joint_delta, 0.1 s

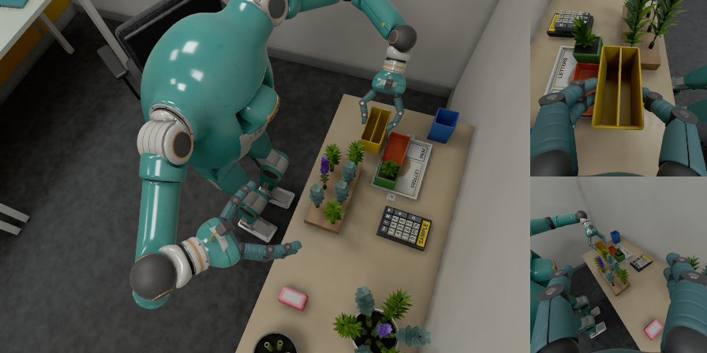R joints 35 62 45 116 -60 94 -100, 376 -306 1189, 40 82 -40, 88 -47 -9, 126, tips 0 -75 146, 12 74 147, -12 74 147. L joints 43 69 -25 114 -76 62 -136, 439 161 903, 8 -72 -69, -99 -10 -1, 53, tips 0 36 145, 12 -34 147, -12 -34 146. Torso joints 442. Base. Camera 565 -467 1854, -32 31 -89, 86 48 -14

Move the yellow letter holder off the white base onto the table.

R500500499500500500500500 L431514502557473455502486t500482496i500514497m500513497 B500500500
